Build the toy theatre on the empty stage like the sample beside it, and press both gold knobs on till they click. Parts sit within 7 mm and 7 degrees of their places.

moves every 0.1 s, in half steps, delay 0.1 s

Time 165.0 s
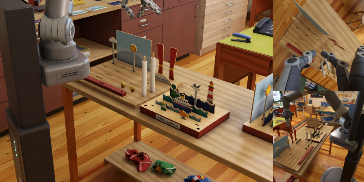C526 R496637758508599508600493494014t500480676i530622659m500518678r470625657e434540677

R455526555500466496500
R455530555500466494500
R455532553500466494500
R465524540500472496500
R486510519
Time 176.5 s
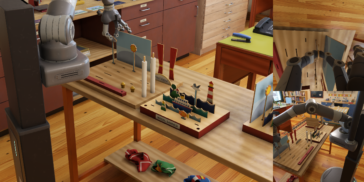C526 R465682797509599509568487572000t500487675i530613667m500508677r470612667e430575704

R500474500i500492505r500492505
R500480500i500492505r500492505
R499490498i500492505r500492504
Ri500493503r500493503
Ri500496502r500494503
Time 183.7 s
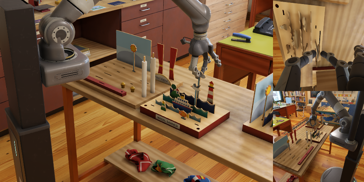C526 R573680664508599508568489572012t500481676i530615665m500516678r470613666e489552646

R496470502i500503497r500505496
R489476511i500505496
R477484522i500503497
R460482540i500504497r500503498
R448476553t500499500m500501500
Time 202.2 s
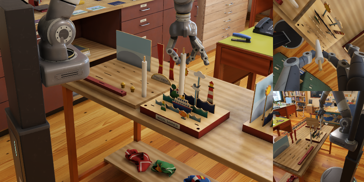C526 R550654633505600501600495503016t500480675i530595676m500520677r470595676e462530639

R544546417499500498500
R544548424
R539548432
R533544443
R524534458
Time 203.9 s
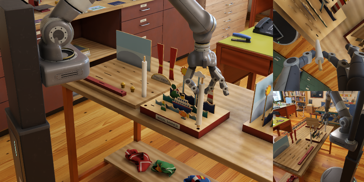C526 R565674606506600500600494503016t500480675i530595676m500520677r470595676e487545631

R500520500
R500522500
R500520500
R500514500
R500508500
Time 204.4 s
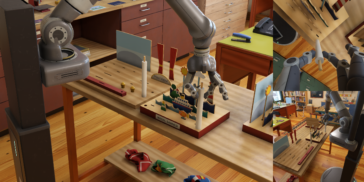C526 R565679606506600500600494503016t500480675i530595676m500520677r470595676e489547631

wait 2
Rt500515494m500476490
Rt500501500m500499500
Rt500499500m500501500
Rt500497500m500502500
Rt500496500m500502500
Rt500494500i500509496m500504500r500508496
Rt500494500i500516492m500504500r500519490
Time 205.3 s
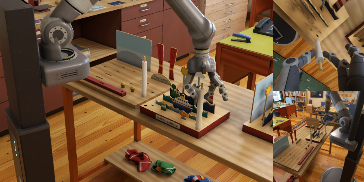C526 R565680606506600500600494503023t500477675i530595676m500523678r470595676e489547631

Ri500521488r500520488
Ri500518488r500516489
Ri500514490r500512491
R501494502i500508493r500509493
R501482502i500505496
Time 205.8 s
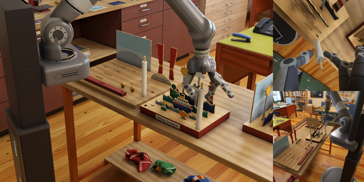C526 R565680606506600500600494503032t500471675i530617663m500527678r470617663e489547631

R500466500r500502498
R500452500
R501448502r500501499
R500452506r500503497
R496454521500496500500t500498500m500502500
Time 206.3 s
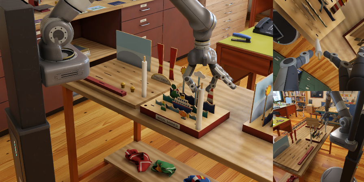C526 R565670606506600501600494503033t500471675i530625657m500527678r470622660e485543631

R485452543500488500500
R469456562499478503500
R456466578499472503500e449470523
R449478586501468502500
R444486590501466502500
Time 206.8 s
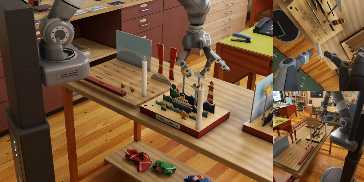C526 R559658620506600501598494518036t500469675i530624657m500529678r470622659e473535634

R443488588498466501500
R442490586498464501500
R441492589501464502500
R440494587501468502500
R440498585501470502500
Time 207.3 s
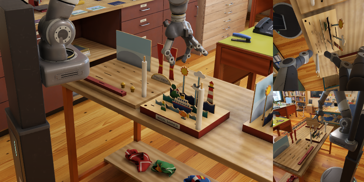C526 R544655642505600502588494547037t500469675i530624657m500529678r470622659e459528636

R440506585501472502500
R439514583501478502500
R439520583500482500500
R438526581500486500500
R439530579501492502500
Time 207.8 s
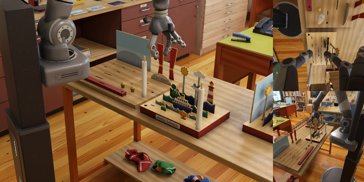C526 R525657668504600503572495569037t500469675i530624657m500529678r470622659e451525639

R445532572503496501500
R454530562
R461524548
R473520535500500500500
R484516519
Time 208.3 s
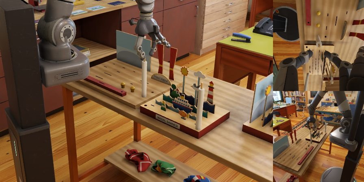C526 R511665686504600504569495572037t500469675i530624657m500529678r470622659e449527646

R493514509
R499510503
hold
hold
hold
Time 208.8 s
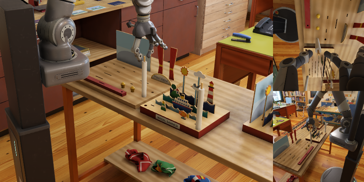C526 R509669689504600504569495572037t500469675i530624657m500529678r470622659e450528649

R499508498
R499520498e506506515
R500536500
R498548501
R499550498
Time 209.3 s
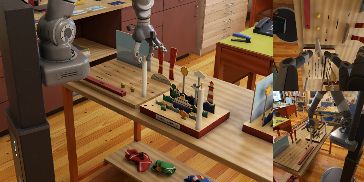C526 R508675689504600504569495572037t500469675i530624657m500529678r470622659e451529651

R502542499
R500528500
R500516500
R499508498
hold
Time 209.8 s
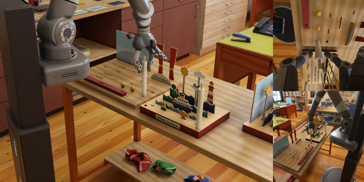C526 R509683689504600504569495572037t500469675i530624657m500529678r470622659e457534656

R500500500
Rt500503500m500496500r500503497
Rt500504500
Rm500496500
Rt500504500m500495500r500503497
Rt500504500
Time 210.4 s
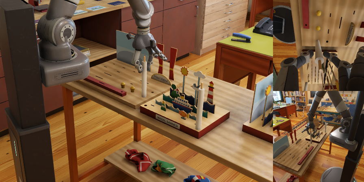C526 R509683689504600504569495572029t500472675i530624657m500525678r470621660e457534656

Rm500496500
Rt500504500m500495500
hold
Rt500503499m500493498
Rt500515494i500497503m500476489r500501499
Rt500526488i500493506m500461478r500497503
Rt500529486i500491508m500457474r500493505
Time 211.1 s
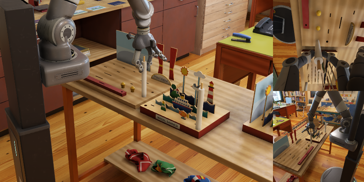C526 R509683689504600504569495572018t500477675i530623659m500518677r470620661e457534656

R500498500t500529486i500492506m500457475r500492506
R500492500i500491506r500492506
R500486500i500494504r500492505
R500478500i500498501
R500472500
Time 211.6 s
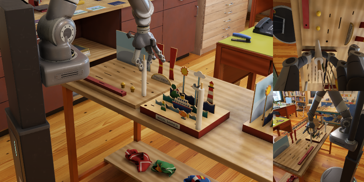C526 R508681689504600504569495572017t500478674i530605672m500518677r470608670e456533656

R500476500r500494503
R499486498r500493504
hold
Rr500495502
hold
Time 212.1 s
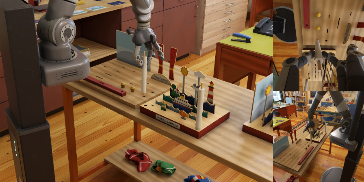C526 R509677689504600504569495572017t500478674i530602674m500518677r470599675e453531653

hold
R501488497r500497501
R501472491
R500452474
R501440454
R504446429
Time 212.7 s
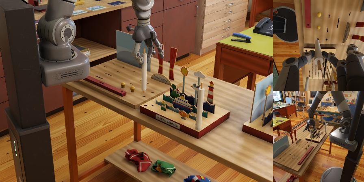C526 R509671686504600504569495572017t500478674i530602674m500518677r470595676e450528649

R506464409
R505496407
R505522416
R504536440
R503540464
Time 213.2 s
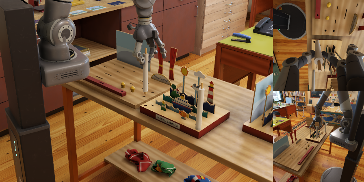C526 R510665664504600504569494572017t500478674i530602674m500518677r470594676e446523636

R500534483498500501500
R500522494
R502512499
R500504500
hold
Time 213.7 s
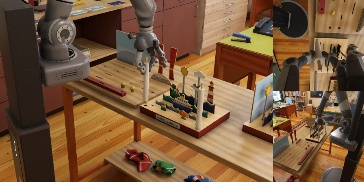C526 R510673659503600504569495572017t500478674i530602674m500518677r470594676e452525638

R500500500
hold
hold
R500502500
R500506500
R500514500
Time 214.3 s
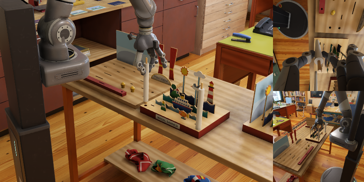C526 R510674659503600503569495572017t500478674i530602674m500518677r470594676e452525638

R500520500
R500524500
R498524501
R498516501
R499506498
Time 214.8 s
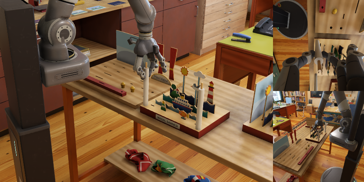C526 R510679659503600503569495572017t500478674i530602674m500518677r470594676e456528641

hold
R500500500
hold
hold
Rt500522491i500505497m500466483
Rt500508498i500502499m500488496
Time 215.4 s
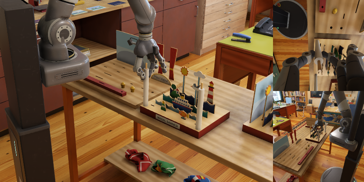C526 R510680659503600503569495572017t500478674i530602674m500518677r470594676e457528641

Rt500499500i500499500m500501500
Rt500498500i500498501m500502500
Rt500497500m500502500
Rt500496500i500497502m500503500
Rt500496500i500502499m500505500r500506497
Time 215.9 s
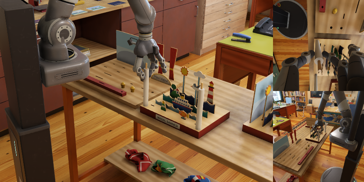C526 R510680659503600503569495572023t500475675i530602674m500521678r470594676e457528641

Ri500508495r500510495
Ri500511493r500516491
Rt500499501i500515489m500502501r500516490
R500498500t500499501i500509493m500501500r500514491
R500488500m500501500r500511492
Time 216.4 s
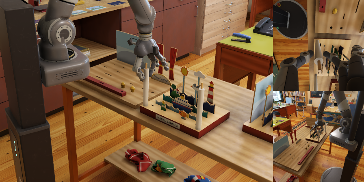C526 R510680659503600503569495572032t500471675i530613667m500527678r470612666e457528641

R499476498i500505496r500508494
R499460498i500506495r500507494
R500448500r500505496
R499448503i500505496
R495452504i500505496
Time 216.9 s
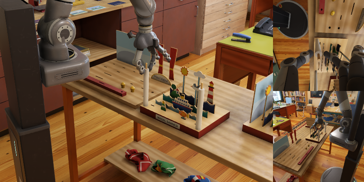C526 R510672659504600504569495572033t500471676i530615665m500527678r470623658e450525637

R491452515i500505496
R485450528t500504500i500508493m500496500
R480454547t500505500m500490500
R480462567500500500500t500505500m500495500
R490474586502500499500t500505500m500495500
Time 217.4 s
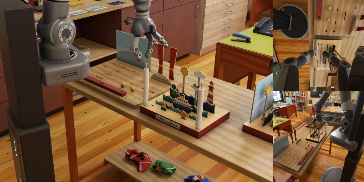C526 R507658665504600504569495572027t500473676i530622660m500523678r470624657e440521631

R503486596t500505500m500497500
R516498602502500499500t500501500m500499500
R526506600503500497500t500506498i500501499m500491497r500498502e525520561
R529510598505500496500t500502500i500502498m500499500r500501500
R529514598507498495500t500505499i500501499m500493498r500498502
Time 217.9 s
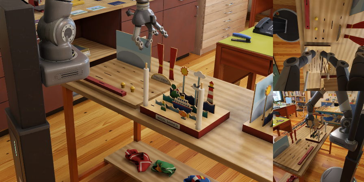C526 R509655694505600505569493572012t500480675i530622659m500515677r470624658e443524642

R533516597507498495500t500500501i500503497m500503502r500500499
R535518596m500503501r500501499
R537520595504500498500r500505496
R537520595i500504496r500503497
R537520595r500502498
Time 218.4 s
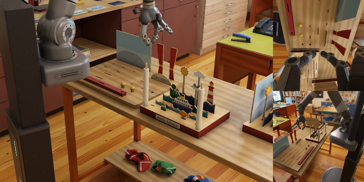C526 R517660719507599508568489572013t500481676i530622660m500517678r470623659e452533660

R535520596
R534520594
R534520590i500503497
R532518578503500497500
R528516564
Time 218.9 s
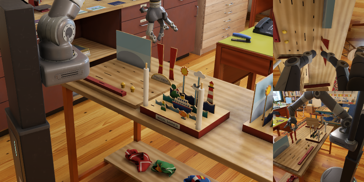C526 R527666747507599508568489572014t500480676i530622660m500518678r470625657e461550677

R519512546i500505496
R513510531
R509510516i500503497
R503510503
R500506500
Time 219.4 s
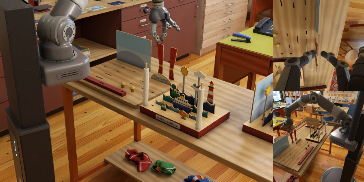C526 R531669757508599508568488572014t500480676i530625657m500518678r470625657e464560684

hold
hold
hold
R500510500
R500524500
R500540500
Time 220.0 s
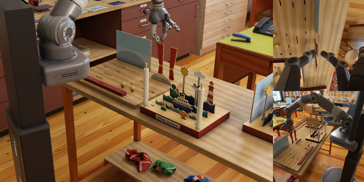C526 R531671757509599509568488572014t500480676i530625657m500518678r470625657e465561684

R499546498
R499538498
R500522500
R500510500
hold
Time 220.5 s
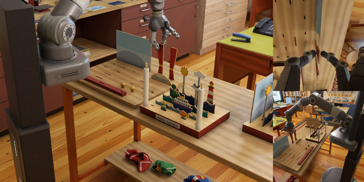C526 R531680757509599509568488572014t500480676i530625657m500518678r470625657e466565686

hold
Rt500504500m500496500
Rt500505500m500495500
Rt500505500
Rt500505500m500495500
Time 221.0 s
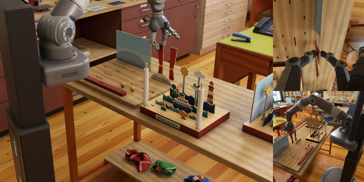C526 R531681757509599509568488572007t500484676i530625657m500514678r470625657e466565686

Rt500505500m500495500
Rt500505500m500495500
Rt500510495i500497503m500484492r500497503
Rt500521489i500493506m500467481r500493506
Rt500529482i500493506m500456469r500493506
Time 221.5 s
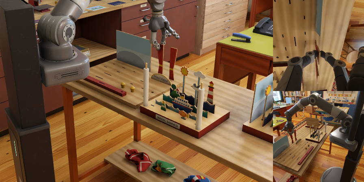C526 R531681757509599509568488572000t500488676i530624658m500511678r470623658e466565686

R500494500i500492506m500457470r500492506
R500486500t500529483i500492506m500456470r500492506
R500476500i500492506r500492506
R500472500t500528484i500492505r500492505
R502478499i500492505r500492505
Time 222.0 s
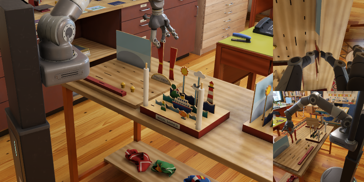C526 R531677757509599509568487572000t500489675i530612667m500510677r470611668e466564686

R502486499i500492505r500493504
Ri500492505r500492504
R500498500i500493504
Rr500494503
Rr500494503
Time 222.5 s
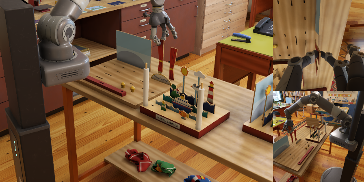C526 R531674757509599509568488572000t500489675i530601674m500510677r470600674e465563685

R499498498
R500492489i500498501
R504482477
R508468456
R510456435
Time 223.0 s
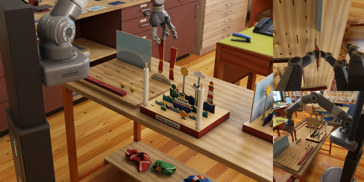C526 R531673755509599509568487572000t500489675i530598675m500510677r470595676e465560683

R512448417e487444453
R513444410
R513444406
R515446403
R514450401
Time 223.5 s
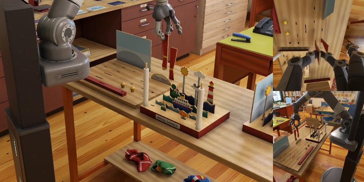C526 R535657730509599510568487572000t500489675i530597676m500510677r470595676e462544669

R512454402
R509458399
R510464397
R511474394
R512482391
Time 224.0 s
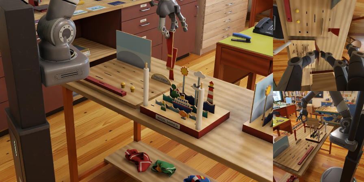C526 R538646702509599510568487572000t500489675i530597676m500510677r470595676e458532652

R514490393
R519494393
R529496395
R536498397
R539498400
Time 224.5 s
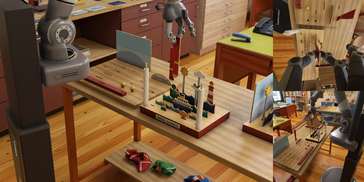C526 R544643672509599510568487572000t500489675i530597676m500510677r470595676e456527639

R541500399499500498500
R544506400
R542514401
R538528402
R534540404e541518485
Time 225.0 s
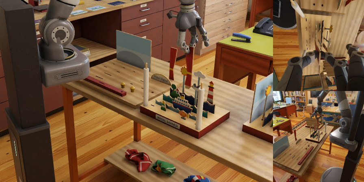C526 R556646645509599510568487572000t500489675i530597676m500510677r470595676e463528632

R528552409
R522560416
R515564427
R510562440
R504552457
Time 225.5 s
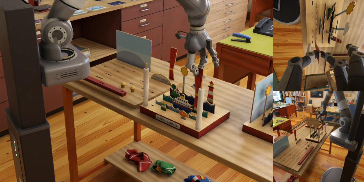C526 R562660623509599510568487572000t500489675i530597676m500510677r470595676e475535626

R503540471
R501528482
R500520494
R500512500
hold
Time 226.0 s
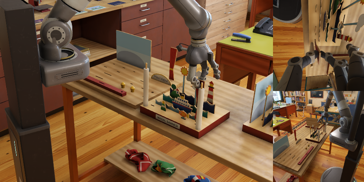C526 R563671616509599509568487572000t500489675i530597676m500510677r470595676e482539623

R498500501
hold
R500500500
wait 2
R500502500
R500506500
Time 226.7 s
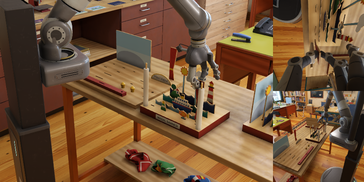C526 R563671616509599509568487572000t500489675i530597676m500510677r470595676e482539623

R500514500
R500520500
R498524501
R498524501
R500516500
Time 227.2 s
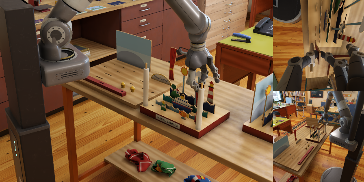C526 R563675616509599509568487572000t500489675i530597676m500510677r470595676e484541623

R500506500
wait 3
Rt500515493m500475487
R500502500t500499500m500499500
Rt500498500m500501500
Rt500498500m500502500
